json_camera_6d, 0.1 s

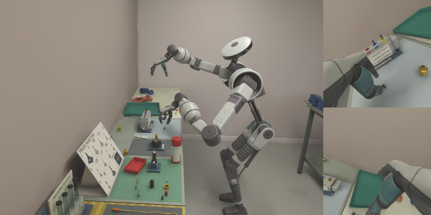R -20 -308 2345, -2 95 31, -96 -11 27, 119, tips 21 -14 152, 30 130 154, 6 130 155. L 25 121 2125, -8 95 31, 99 10 -5, 16, tips 22 -32 153, 23 -84 155, 9 -54 93. Base. Camera 834, 2 -95 -31
{"right": {"position": [-0.020, -0.308, 2.345], "rotation": [-0.292, 0.292, -0.911, -0.956, -0.107, 0.272], "gripper": 0.119, "thumb": [0.021, -0.014, 0.152], "index": [0.030, 0.130, 0.154], "middle": [0.006, 0.130, 0.155]}, "left": {"position": [0.025, 0.121, 2.125], "rotation": [0.081, -0.308, 0.948, 0.994, 0.099, -0.052], "gripper": 0.016, "thumb": [0.022, -0.032, 0.153], "index": [0.023, -0.084, 0.155], "middle": [0.009, -0.054, 0.093]}, "base": [0.000, 0.000, 0.000]}

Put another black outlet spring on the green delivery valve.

{"right": {"position": [-0.020, -0.308, 2.346], "rotation": [-0.292, 0.292, -0.911, -0.956, -0.106, 0.273], "gripper": 0.119, "thumb": [0.021, -0.014, 0.152], "index": [0.030, 0.130, 0.154], "middle": [0.006, 0.130, 0.155]}, "left": {"position": [0.026, 0.126, 2.127], "rotation": [0.064, -0.304, 0.951, 0.995, 0.091, -0.038], "gripper": 0.016, "thumb": [0.022, -0.032, 0.153], "index": [0.023, -0.083, 0.155], "middle": [0.008, -0.054, 0.093]}, "base": [0.000, 0.000, 0.000]}
